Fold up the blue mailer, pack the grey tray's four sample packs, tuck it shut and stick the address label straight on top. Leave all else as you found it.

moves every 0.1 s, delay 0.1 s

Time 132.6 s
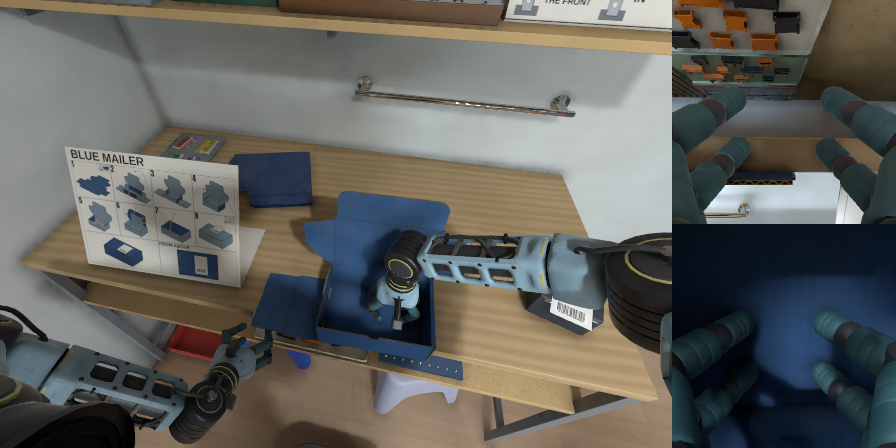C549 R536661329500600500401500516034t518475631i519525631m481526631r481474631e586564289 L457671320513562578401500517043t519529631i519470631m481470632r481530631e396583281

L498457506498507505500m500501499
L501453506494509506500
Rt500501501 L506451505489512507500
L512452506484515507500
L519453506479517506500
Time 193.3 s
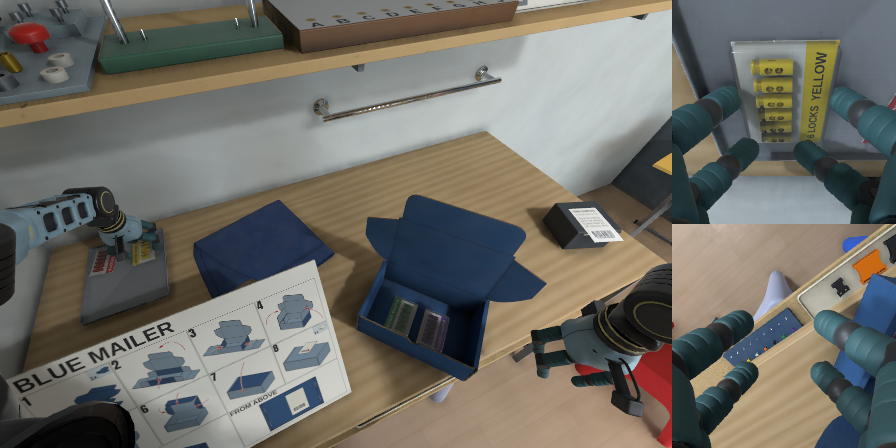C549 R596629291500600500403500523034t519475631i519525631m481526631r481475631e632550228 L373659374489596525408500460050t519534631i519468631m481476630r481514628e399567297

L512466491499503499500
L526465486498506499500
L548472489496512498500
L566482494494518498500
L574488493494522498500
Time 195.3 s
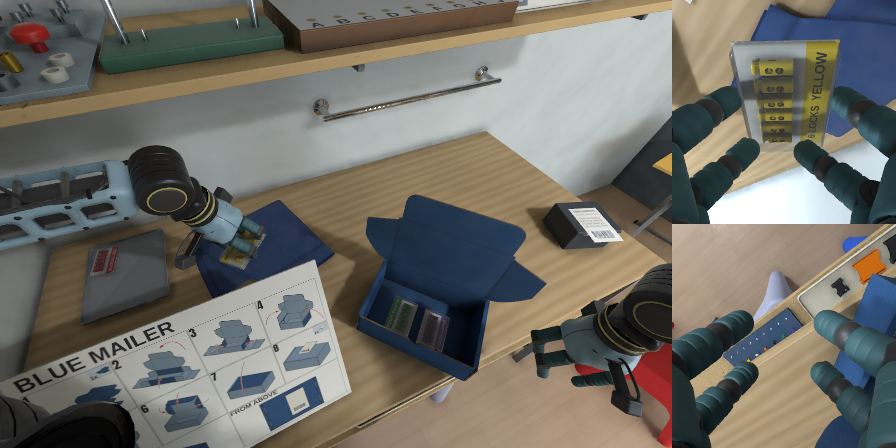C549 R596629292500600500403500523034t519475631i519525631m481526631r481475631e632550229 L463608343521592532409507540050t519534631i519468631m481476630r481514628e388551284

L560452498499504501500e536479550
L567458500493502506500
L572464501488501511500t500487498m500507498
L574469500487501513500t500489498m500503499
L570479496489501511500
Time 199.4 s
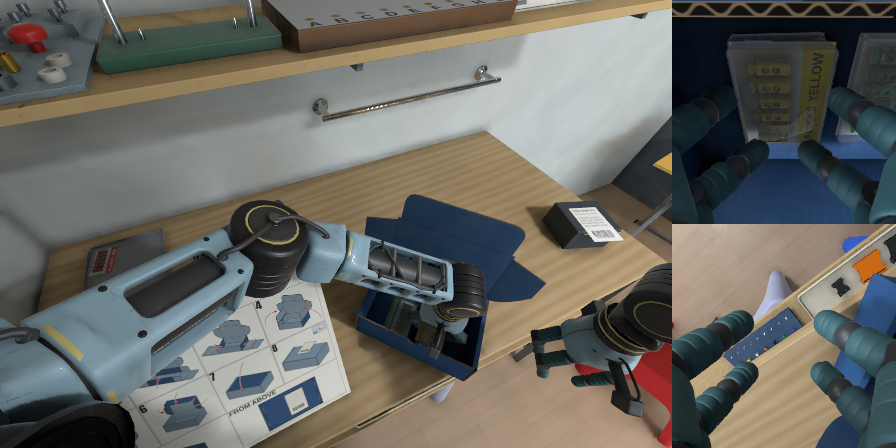C549 R595629291500600500403500523034t519475631i519525631m481526631r481475631e632550228 L557657321509598519410500544053t519533631i519464631m481482629r481517629e482572307

Lt500509500i500493500m500484501r500516501
Lm500483502r500517502
Lt500502500i500498500m500486502r500515502
Lt500498500i500503500m500491501
Lr500505501
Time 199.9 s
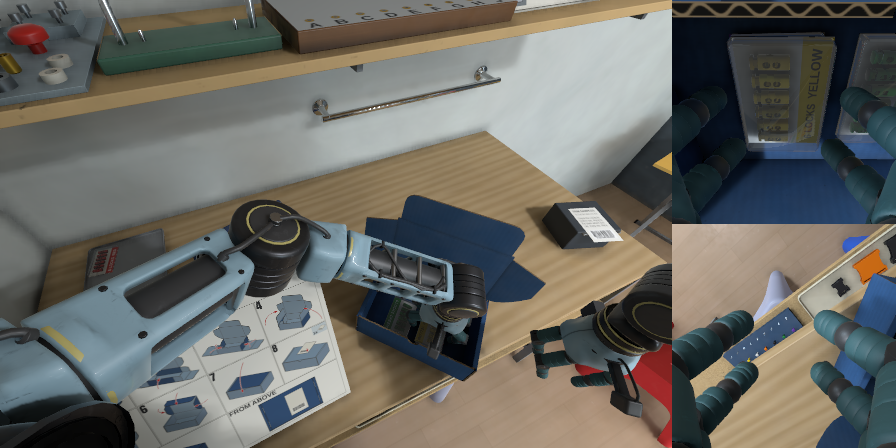C549 R595629291500600500403500523034t519475631i519525631m481526631r481475631e632550228 L558657321509598519410500544064t519540631i519459631m481465631r481535631e482572307

L499498499
L499494499i500501500
L499488499
L495474499
L488457498
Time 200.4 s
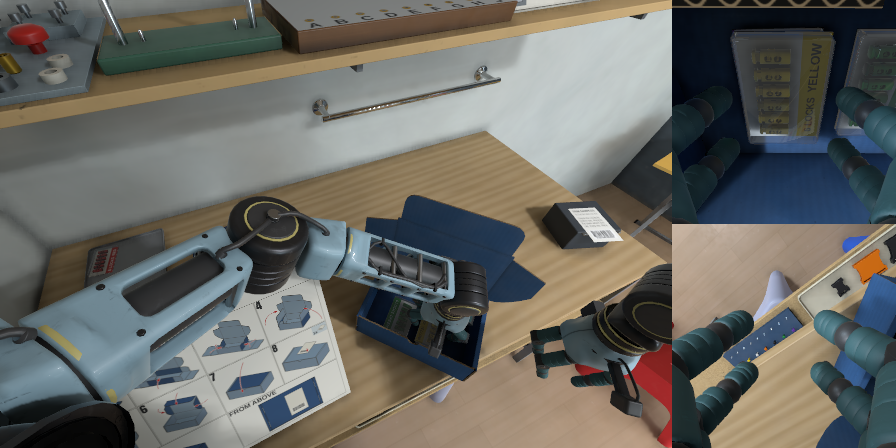C549 R595629291500600500403500523034t519475631i519525631m481526631r481475631e631550228 L557653321509598519410500544061t519538631i519462631m481462631r481538631e481570309

L475447503499500500500
L459449513498500501500e457467525
L446456523e449470523
L439460529497500502500e443473518
Re500500501 L440456530e442472513
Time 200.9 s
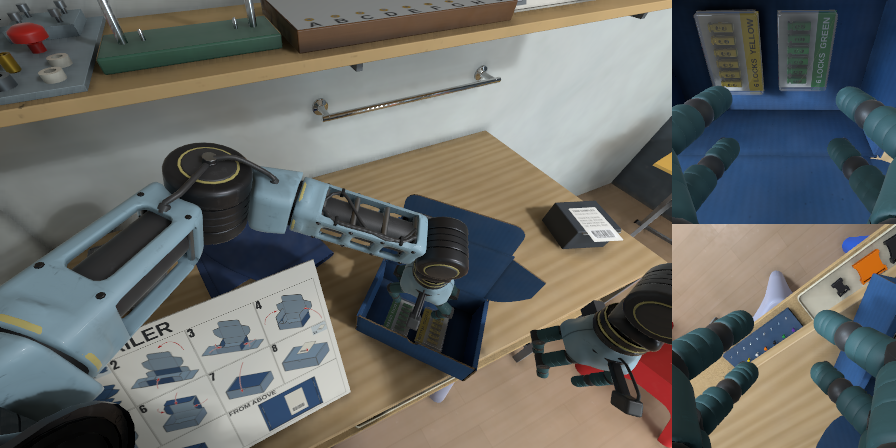C549 R595629291499600500403499523034t519475631i519525631m481526631r481475631e632550228 L540632327509598517410501544061t519538631i519462631m481462631r481538631e461557319

L446447526
L455438521
L463430517
L466427516
L466426515
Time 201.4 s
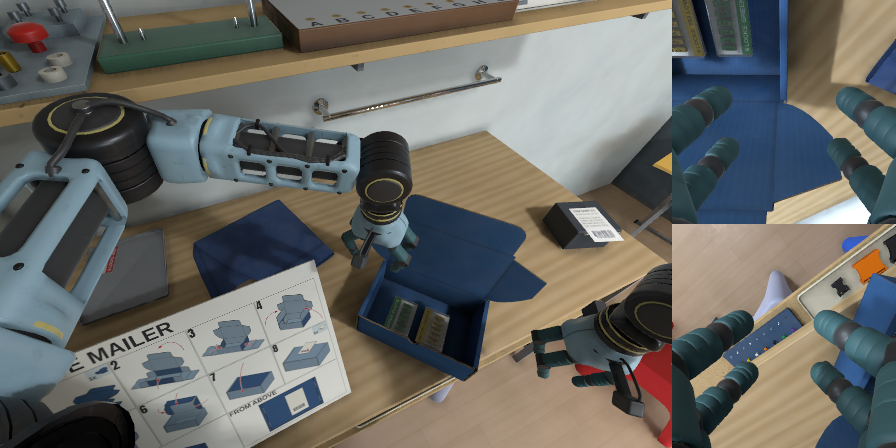C549 R596629291499600500403499523034t519475631i519525631m481526631r481475631e632550228 L519601337509598516410501544061t519538631i519462631m481462631r481538631e440543319

L463435514e471474491
L458449513e468479489
L451470511501499499500
L441492507505500495500
L432511503509500491500
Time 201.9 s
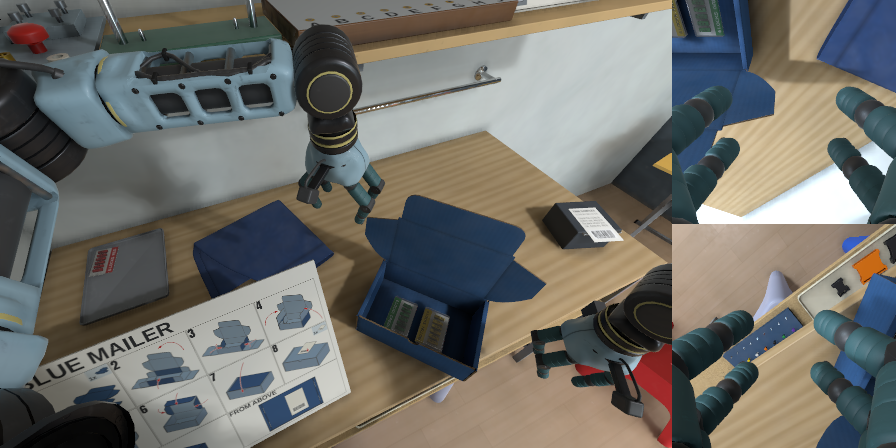C549 R596629291499600500403499523034t519475631i519525631m481526631r481475631e632550228 L501585342511598518410502544061t519538631i519462631m481462631r481538631e421537313

L425524499513499488500
L424532497512499488500
L428537497509498491500
L436544499504497497500
L445553501499496502500
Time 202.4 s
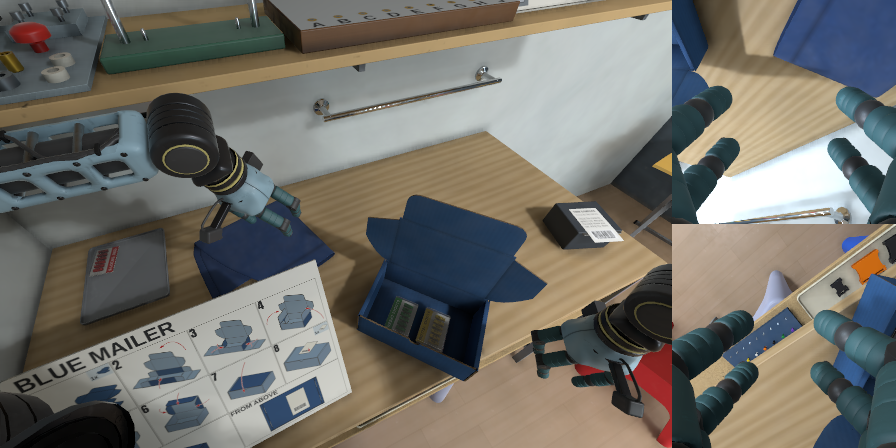C549 R596629292500600500403500523034t519475631i519525631m481526631r481475631e633550228 L471599343525591534410509543061t519538631i519462631m481462631r481538631e390549287

L452561503494495506500
L456566504492494509500
L456566504491493510500
L455563503492492509500
L451552505494491507500
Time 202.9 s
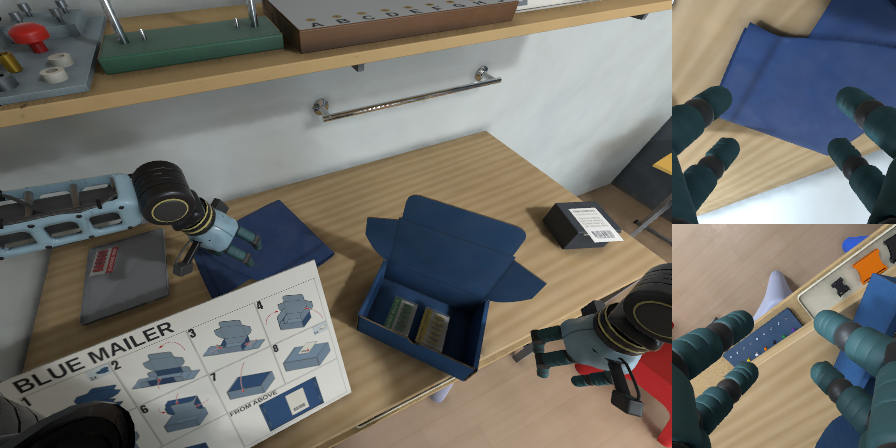C549 R596629291500600500403500523034t519475631i519525631m481526631r481475631e632550228 L450628344513596525406503535061t519538631i519462631m481462631r481538631e387554282

L447538507496491505500
L441525510498491503500
L436517514500491502500
L431513518501491501500
L427511520502490501500
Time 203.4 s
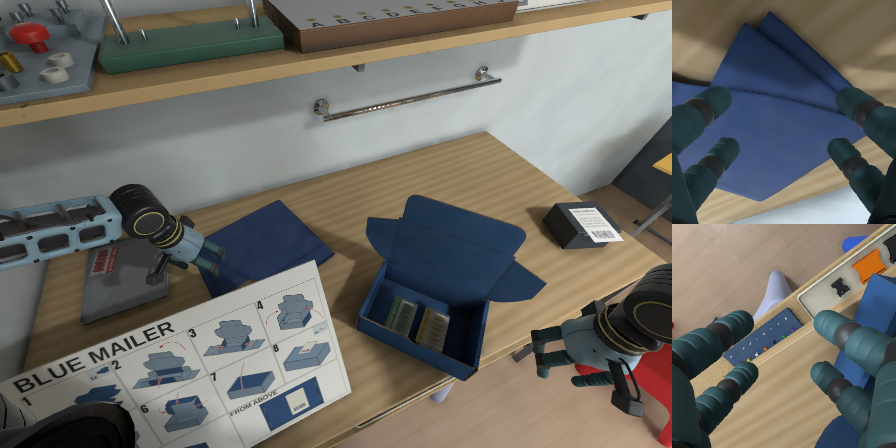C549 R596629292500600500403500523034t519475631i519525631m481526631r481475631e632550228 L423640349505597522402500522061t519538631i519462631m481462631r481538631e385555277

L425509522503490500500
L423507522503489500500
L422506522504488500500
L422505519504487500500
L422504515506486501500
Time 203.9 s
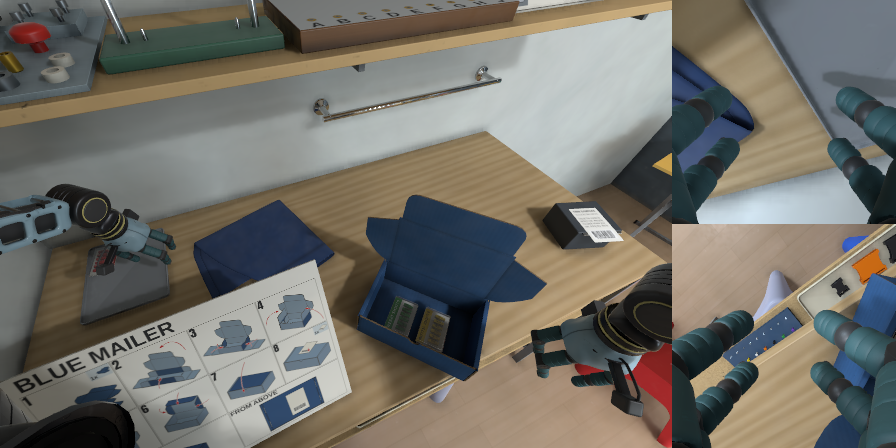C549 R596629292500600500403500523034t519475631i519525631m481526631r481475631e632550228 L385645359502596527400501503061t519538631i519462631m481462631r481538631e385555276

L423503511507484501500
L424503507510482502500e503503507
L425502503513479503500e502503507
L438501500513481503500
L463499499
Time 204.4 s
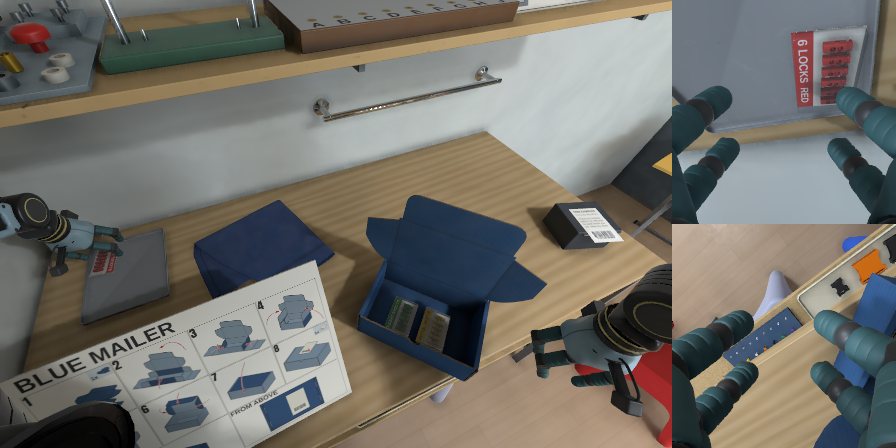C549 R596629291500600500403500523034t519475631i519525631m481526631r481475631e633550228 L355646362491591540402500478061t519538631i519462631m481462631r481538631e386557279

hold
L498499500501498501500
hold
hold
hold
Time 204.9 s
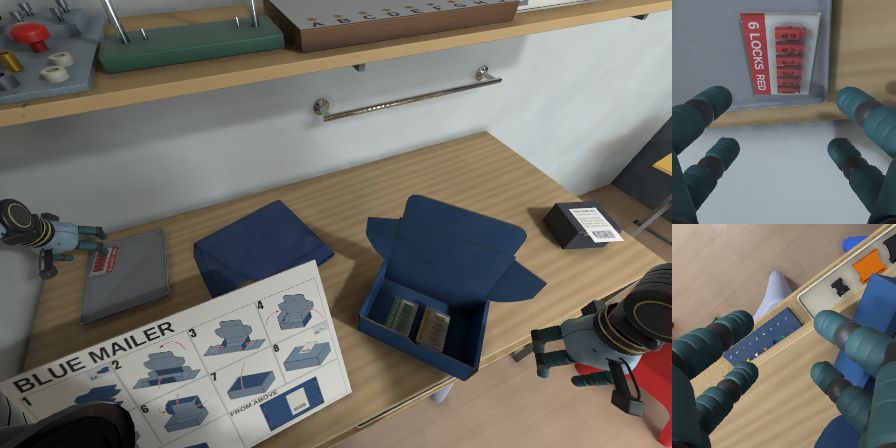C549 R596629292500600500403500523034t519475631i519525631m481526631r481475631e632550228 L351646362488590542404500473061t519538631i519462631m481462631r481538631e386557279

L501508506501497500500
L501517511501494500500
L502523511
L501523506500497501500
L501518501
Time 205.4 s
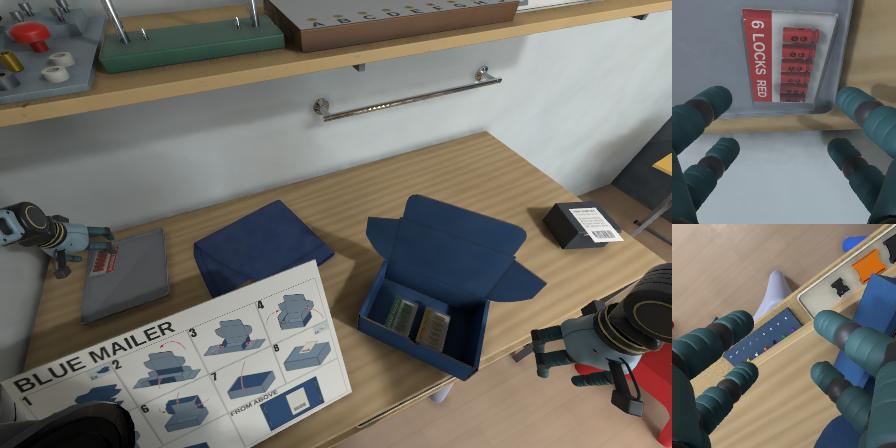C549 R596629292500600500403500523034t519475631i519525631m481526631r481475631e633550228 L351653365486590542405500468061t519538631i519462631m481462631r481538631e390562286

L501512499
L506506500
L511504502
L510504503
L506506501
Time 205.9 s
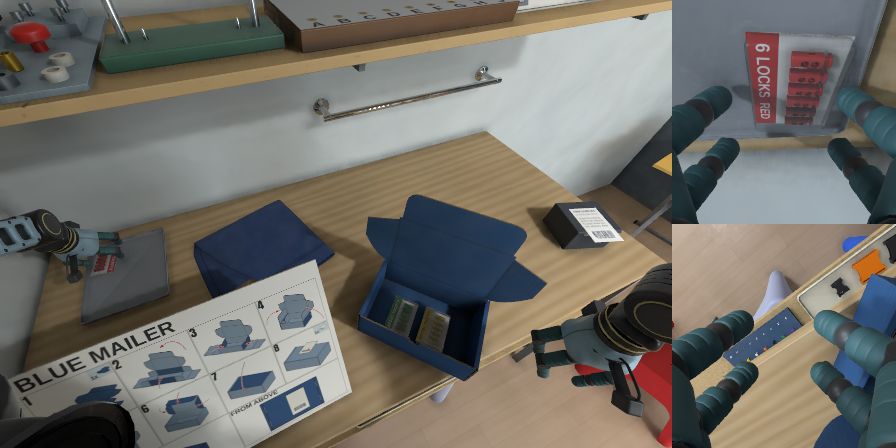C549 R596629292500600500403500523034t519475631i519525631m481526631r481475631e633550228 L354657366485590542405500468061t519538631i519462631m481462631r481538631e392564288

L502506499
hold
hold
hold
L499500499t500489500i500511500m500505500r500495500
L498500498500500500500
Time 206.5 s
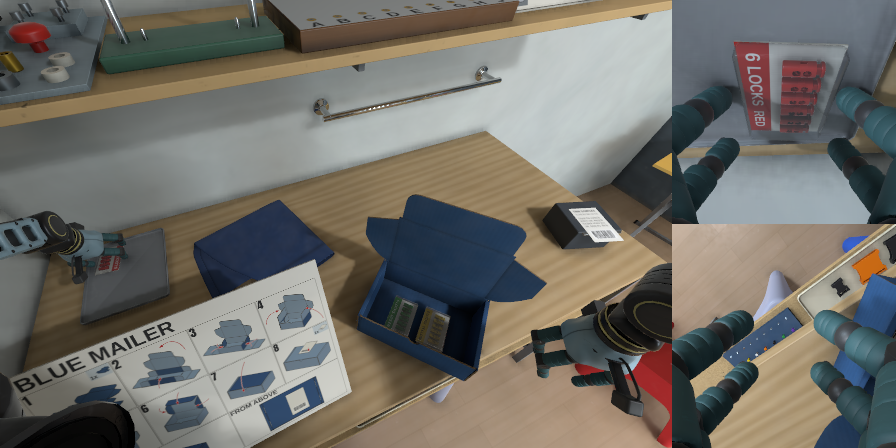C549 R596629292500600500403500523034t519475631i519525631m481526631r481475631e632550228 L354658366486590542405500468058t519537631i519462631m481463631r481537631e392565288

Lt500495500i500506500m500505500r500495500
Lt500501500i500499500m500505501r500495500
Lm500505501r500495500
Lm500505500r500495500
Lt500495499i500507499m500505499r500495499
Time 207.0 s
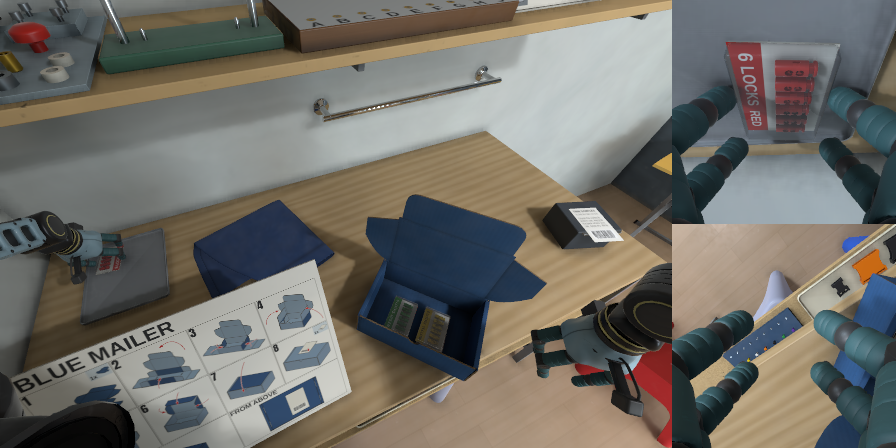C549 R596629292500600500403500523034t519475631i519525631m481526631r481475631e632550228 L353658366486590542405500468053t519533631i519464631m481470631r481530631e392565288

L500499499t500491498i500514498m500510497r500489497
L499488497t500488498i500519497m500514496r500486496
L499476494i500519497
L506467487498502500500t500487498i500521496m500509498r500491498
L518466482496506499500
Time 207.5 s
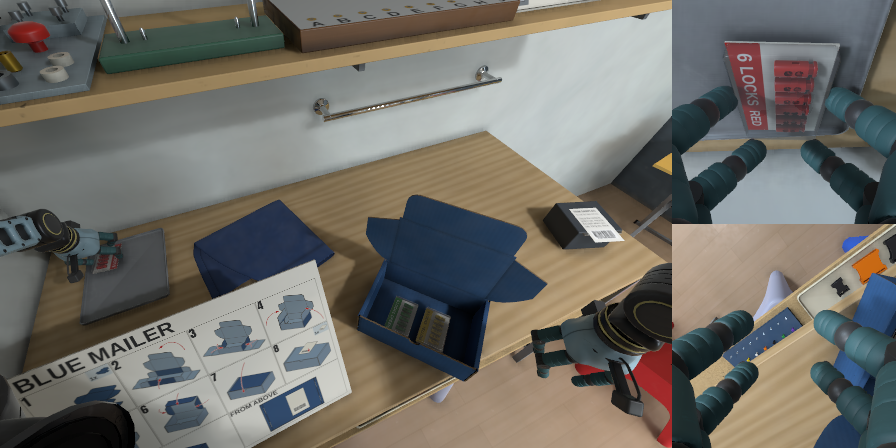C549 R596629291500600500403500523034t519475631i519525631m481526631r481475631e633550228 L353654365486590541405500468050t519531631i519466631m481484628r481516628e389560283

L542473485492513498500i500520496m500502500r500498500
L564482493489519497500t500488499i500518497m500499501r500501501
L577489497488521497500t500490498i500516497m500496501r500503501
L581491494490519498500t500491499i500514498m500495502r500505502
L581491487493518499500t500492499i500512499m500494502r500506502
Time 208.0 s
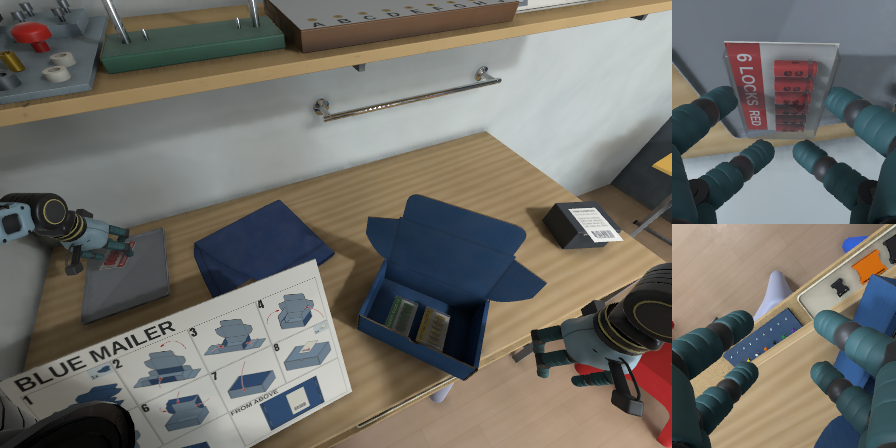C549 R596629292500600500403500523034t519475631i519525631m481526631r481475631e633550229 L376645361496595531401499490050t519531631i519465631m481485628r481515628e385555277

L581491480495516500500t500493499m500495501r500505501
L581491476496516500500
L581492475497515500500
L580491476497514499500t500491498i500516497m500502499r500498499
L577491476497513499500t500490498i500518497m500505499r500496499
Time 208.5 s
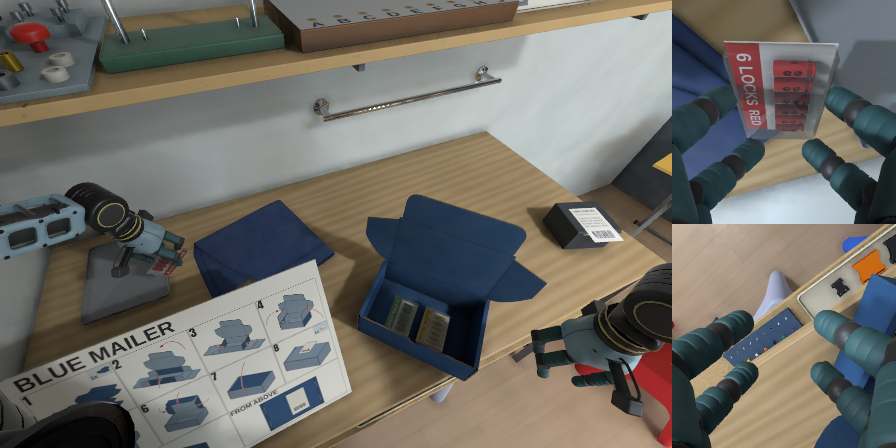C549 R596629292500600500403500523034t519475631i519525631m481526631r481475631e632550229 L412641353502597525401498513050t519531631i519465632m481479629r481520629e384554276

L573489478498512499500t500489498i500519497r500495499e507499517
Re500501500 L569486480499511499500m500504499r500496499e508499520
L563478484501510497500i500517497m500501500r500499500e508497519
L557468488502509496500t500491498i500516497m500499500r500501500
L551453491505508493500t500492499i500514498m500497501r500503501
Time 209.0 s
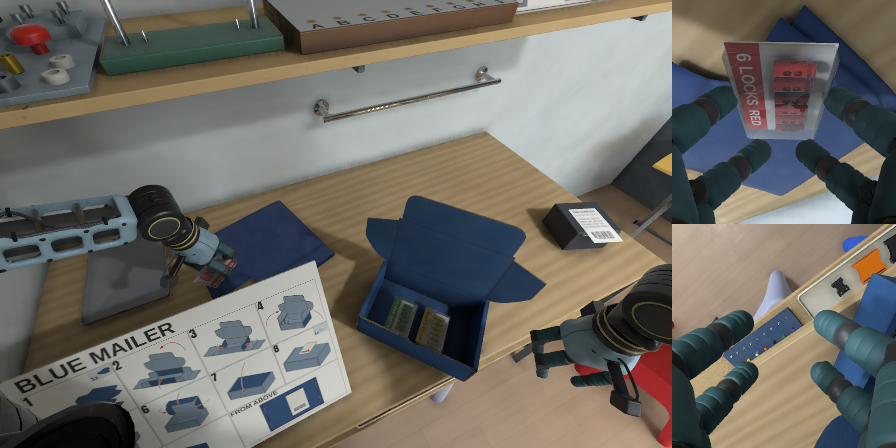C549 R596629291500600500403500523034t519475631i519525631m481526631r481475631e632551228 L442635345507597524405500530050t519531631i519465631m481484628r481516628e387554282

L547441492507508491500i500513498m500496501r500504501
L545433493508508490500t500493499
L544431494508507491500t500492499
L548435495506506493500t500491499i500514498m500501500r500499500
L553443496504505496500t500490498i500516497m500503499r500497499e519482531
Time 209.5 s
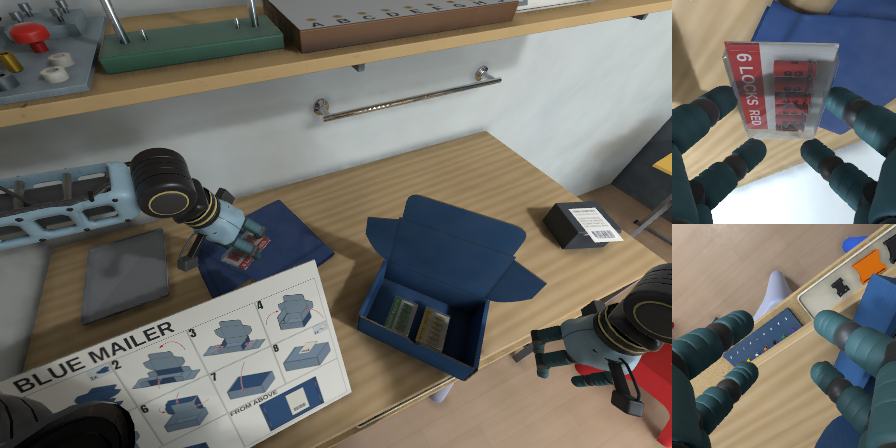C549 R596629292500600500403500523034t519475631i519525631m481526631r481475631e632551228 L464607342521592533409506541050t519531631i519465631m481480629r481519629e388550285

L562451498498504502500i500517497
L569458501492502507500i500516497
L575464501487501512500t500491498i500515497m500499500r500501500
L577471499486501513500e590468555
L571483493490501510500t500492499i500514498m500498501
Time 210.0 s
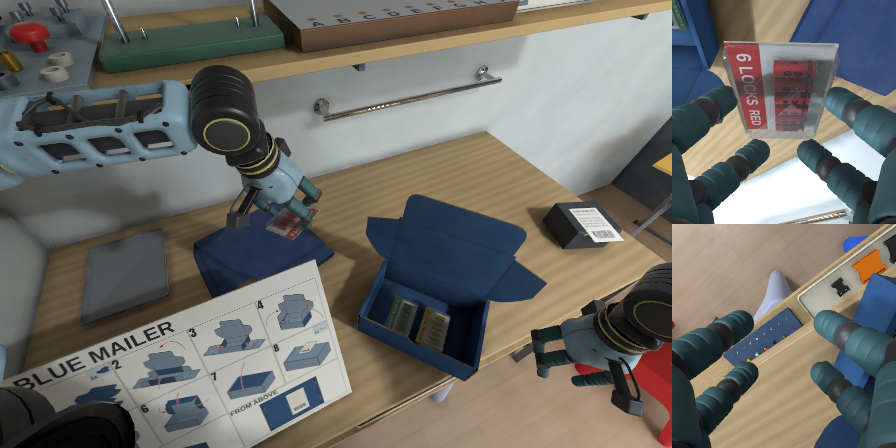C549 R596629292500600500403500523034t519475631i519525631m481526631r481475631e632550228 L492588343514596524410503544050t519531631i519465631m481483628r481517628e415537310

L562497488495501505500
L551520484t500491498i500516497m500501500r500499500
L543540482501500498500i500517497
L537558481503500497500i500516497e534521510
L534569481504500497500t500491499e532525508
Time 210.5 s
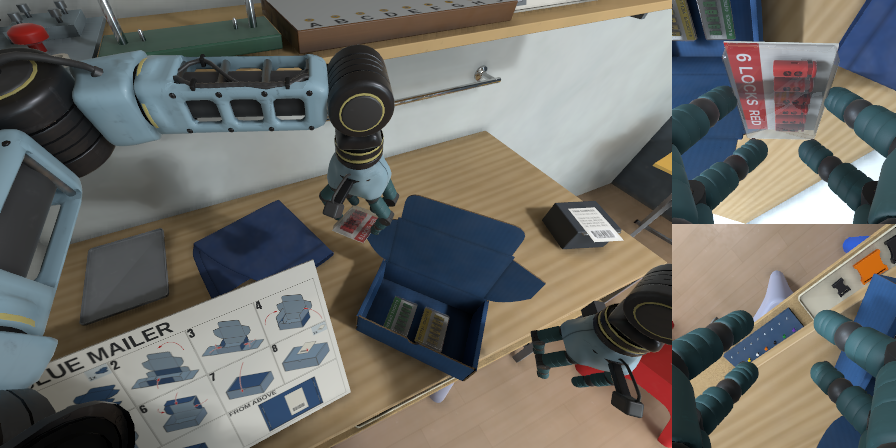C549 R596629291500600500403500523034t519475631i519525631m481526631r481475631e632551228 L518594338507598517410499544050t519531631i519465631m481482629r481517629e439538319

L533574480505501497500e534528506
L532575481505501497500
L533574482507500498500
L534572484509500499500i500514497m500499500r500501500
L532567488510500499500i500514498
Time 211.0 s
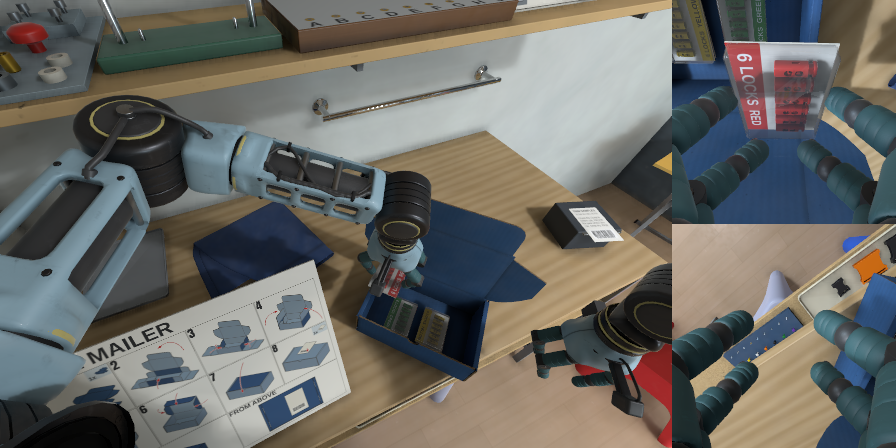C549 R596629291500600500403500523034t519475631i519525631m481526631r481475631e632551228 L533626330509597524410497543050t519531631i519465631m481483629r481517629e458552320

L527561493509501499500t500491499r500502501e541534488
L517552497m500499500e528528489
L507543498504501499500
L501531499
L498522498
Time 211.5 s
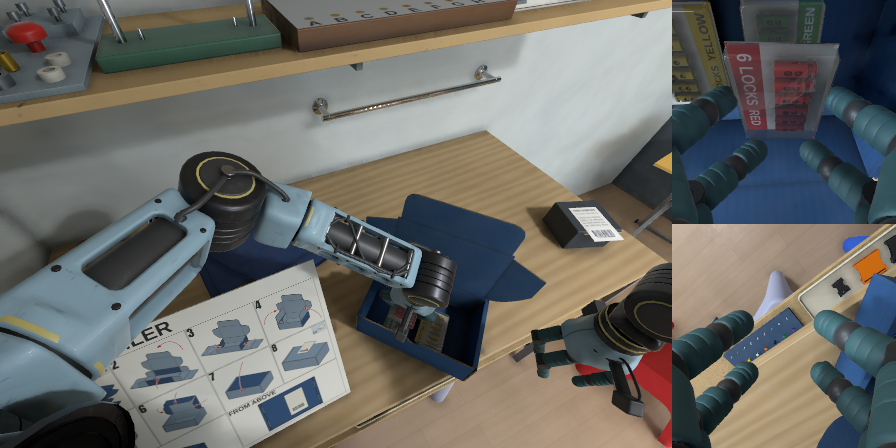C549 R595628291500600500403500523034t519475631i519525631m481526631r481475631e632550228 L543651329508594534410492543050t519531631i519465631m481481629r481519629e470564315

L498514499500500499500
L498510499
hold
hold
hold
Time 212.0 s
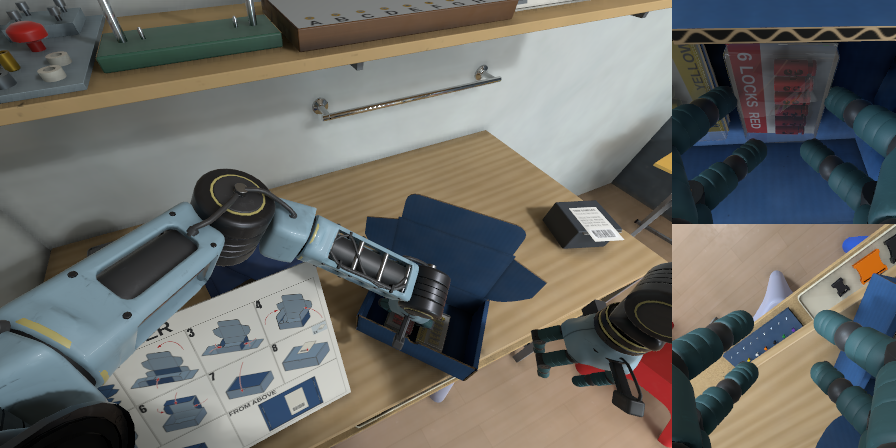C549 R595628291500600500403500523034t519475631i519525631m481526631r481475631e632550228 L543655329509594534410493543050t519531631i519465631m481481629r481519629e471567314

hold
R485503511500506500500t500506500i500495500m500496500r500505500 Lt500496499i500507499
R472507523500513500500e495491544 Lt500501500i500501500
R464511531500515499500i500495500m500496500r500505500 Lt500502500i500498500m500498500r500502500
R464513530500514499500t500502499m500498500 L498498500t500504500i500496500m500495500r500505500
